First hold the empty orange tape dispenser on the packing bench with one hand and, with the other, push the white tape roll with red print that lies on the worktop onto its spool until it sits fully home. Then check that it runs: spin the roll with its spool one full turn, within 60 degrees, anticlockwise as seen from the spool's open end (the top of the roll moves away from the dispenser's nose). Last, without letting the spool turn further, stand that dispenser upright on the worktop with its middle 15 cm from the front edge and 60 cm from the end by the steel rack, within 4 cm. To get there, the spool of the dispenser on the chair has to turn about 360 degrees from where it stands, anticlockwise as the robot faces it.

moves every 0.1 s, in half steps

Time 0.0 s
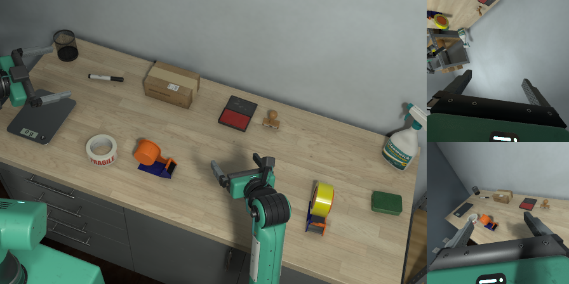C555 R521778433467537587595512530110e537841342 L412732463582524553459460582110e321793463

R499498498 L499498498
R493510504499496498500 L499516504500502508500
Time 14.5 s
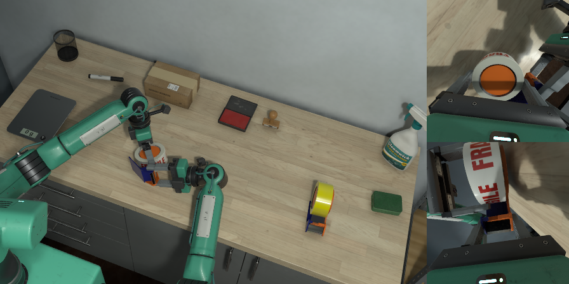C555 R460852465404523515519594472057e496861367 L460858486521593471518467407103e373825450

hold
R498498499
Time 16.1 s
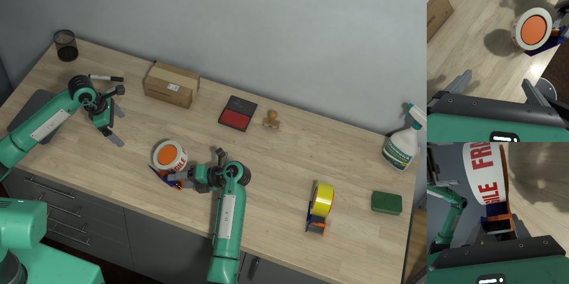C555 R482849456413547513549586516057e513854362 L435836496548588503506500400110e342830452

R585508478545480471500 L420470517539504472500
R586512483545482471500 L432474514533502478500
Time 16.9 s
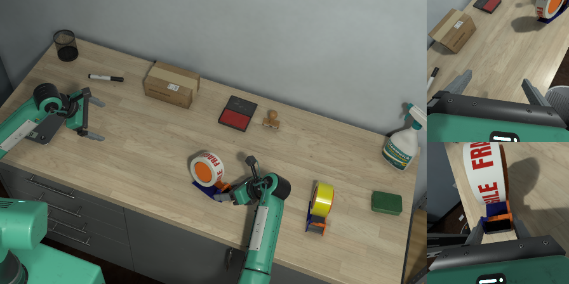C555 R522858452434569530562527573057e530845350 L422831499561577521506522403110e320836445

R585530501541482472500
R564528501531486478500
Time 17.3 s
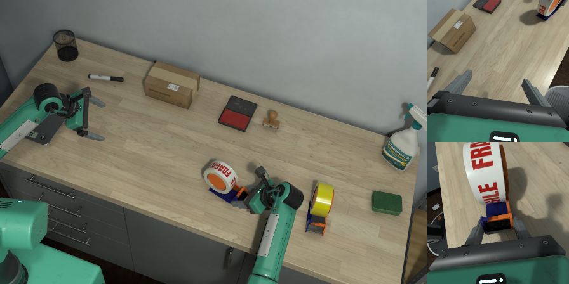C555 R534865453442572539558503582057e533843346 L422831499561577521506522403110e320836445

R509510498507498498500
R502504499
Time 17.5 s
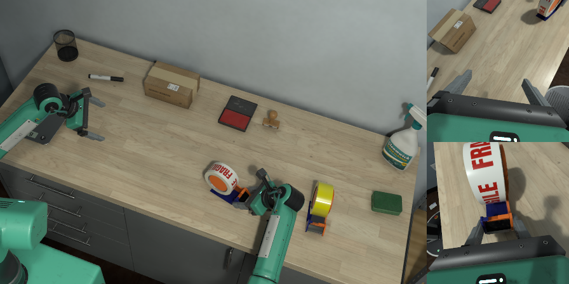C555 R535866453442571540557501582057e533844346 L422831499561577521506522403110e320836445

R501500498502500501500
hold
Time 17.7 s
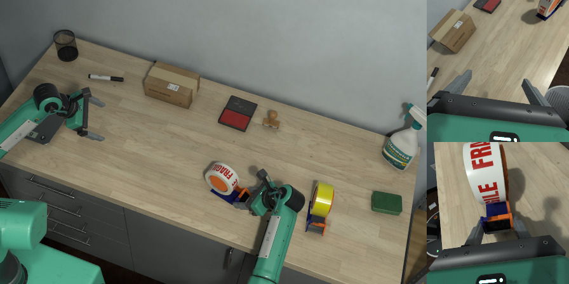C555 R535866453442571540557500582057e532844345 L422831499561577521506522403110e320836445

hold
R496498499498500499525
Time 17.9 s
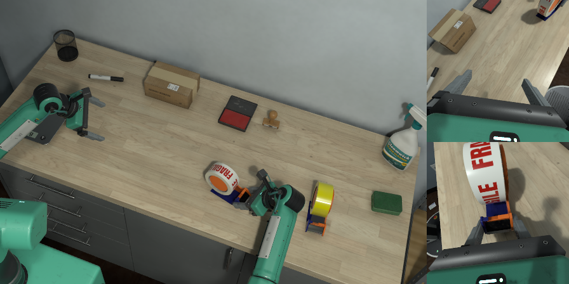C555 R535866453442571540557500582057e532844345 L422831499561577521506522403110e320836445

hold
hold
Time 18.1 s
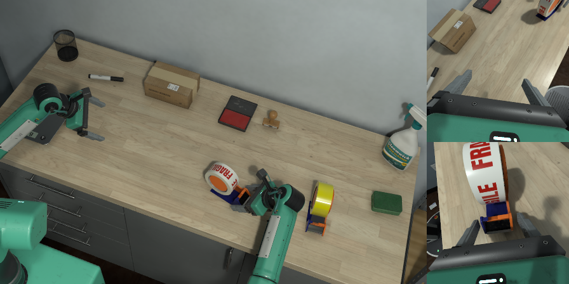C555 R535866453442571540557501582082e533844346 L422831499561577521506522403110e321836445

hold
R501496496
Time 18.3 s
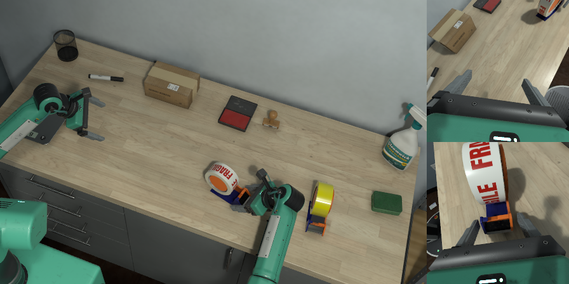C555 R535866453442571540557501582082e532844346 L422831499561577521506522403110e321836445

R509484490
R521468483
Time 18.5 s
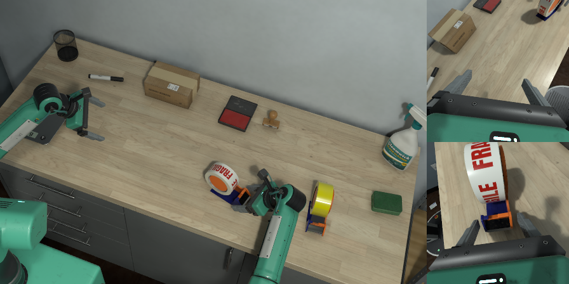C555 R537864452442571540557501582082e533843345 L422831499561577521506522403110e320836445

R532450476
R537436471
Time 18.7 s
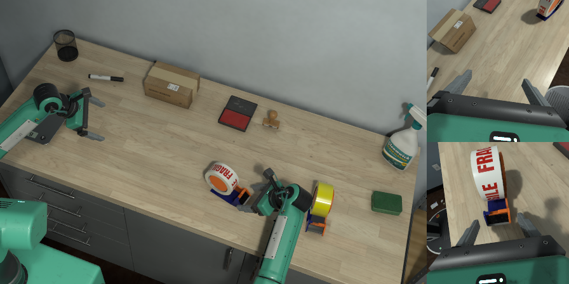C555 R541859449442571540557501582082e535841344 L422831499561577521506522403110e320836445

R537426471e521474498
R529426477
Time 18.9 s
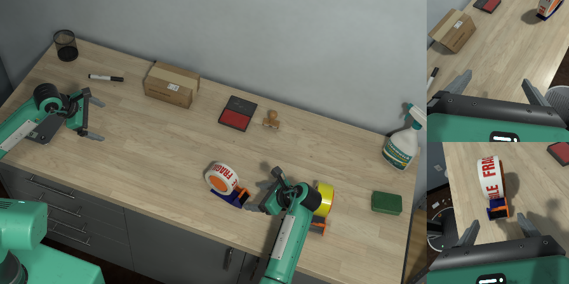C555 R545851446442571540557501582082e538838343 L422831499561577521506522403110e320836445

R521436485
R513450489
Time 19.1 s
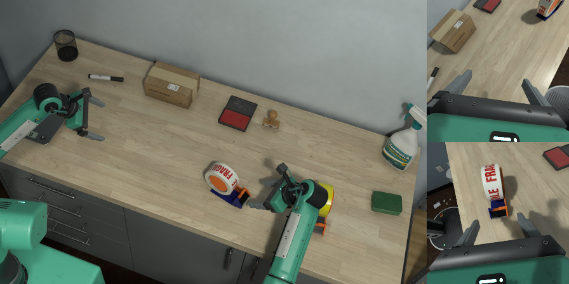C555 R547844445442571540557501582082e540835343 L422831499561577521506522403110e320836445

R504472493
hold
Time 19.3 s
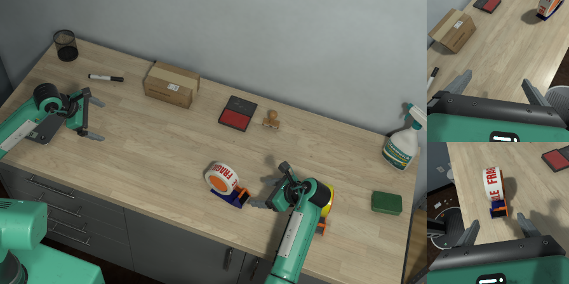C555 R547842445442571540557501582082e541834343 L422831499561577521506522403110e320836445

hold
R498498499
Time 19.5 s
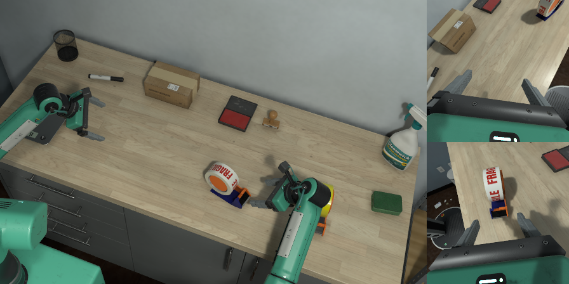C555 R547842445442571540557501582082e541834343 L422831499561577521506522403110e321836445

hold
hold
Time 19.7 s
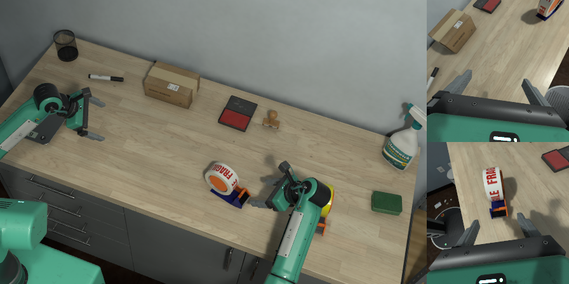C555 R547842445442571540557501582082e541834343 L422831499561577521506522403110e321836445

hold
hold
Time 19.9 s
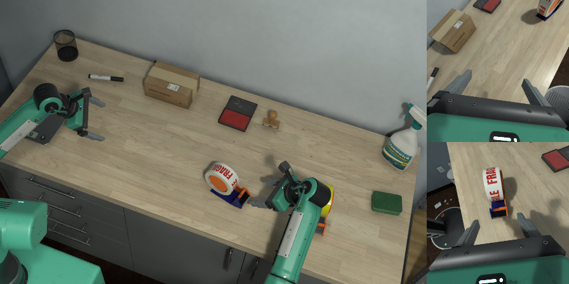C555 R547842445442571540557501582082e541834343 L422831499561577521506522403110e321836445

hold
hold
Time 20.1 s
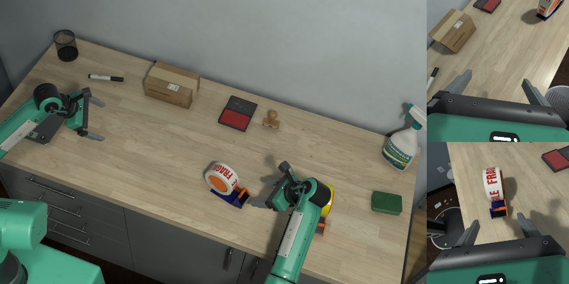C555 R547842445442571540557501582082e541834343 L422831499561577521506522403110e321836445

done
